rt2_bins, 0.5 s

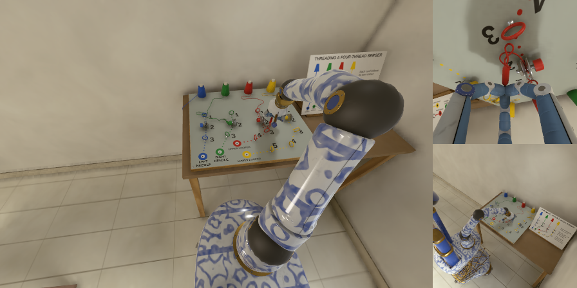R 592 -213 835, 47 -15 -87, 75 59 30, 0, tips 0 -8 133, 6 4 133, -6 4 133. Base. Head -6 51. Camera 15 142 1366, 62 -7 -78, -11 -99 0

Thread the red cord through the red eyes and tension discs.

0 135 138 130 114 123 144 255 128 128 128 128 128 128 128 128 128 128 128 128 128 128
